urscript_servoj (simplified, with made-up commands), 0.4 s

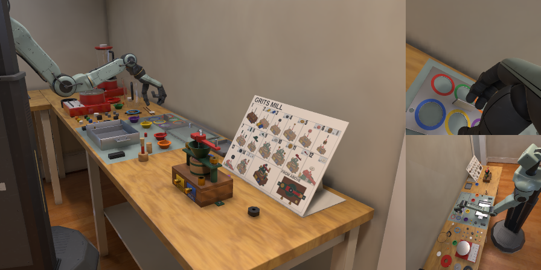R joints 64 28 83 -10 -76 15, 369 -614 891, 0 0 -100, 19 -98 0, 41, tips 19 26 149, 31 86 150, 8 86 150, -13 48 80. Torso joints 661. Base. Camera -1451 -560 1327, 93 -17 -33, -18 -98 0
servoj([1.1108, 0.4853, 1.4541, -0.1669, -1.3188, 0.2625])
rq_move(163)
set_thumb([0.019, 0.026, 0.149])
set_index([0.031, 0.086, 0.150])
set_middle([0.008, 0.086, 0.150])
set_ring([-0.013, 0.048, 0.080])
set_torso([0.661])
set_base([0.000, 0.000, 0.0000])

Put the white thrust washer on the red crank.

servoj([1.1081, 0.4845, 1.4564, -0.1677, -1.3195, 0.2649])
set_thumb([0.019, 0.026, 0.148])
set_base([0.025, 0.000, -0.0400])
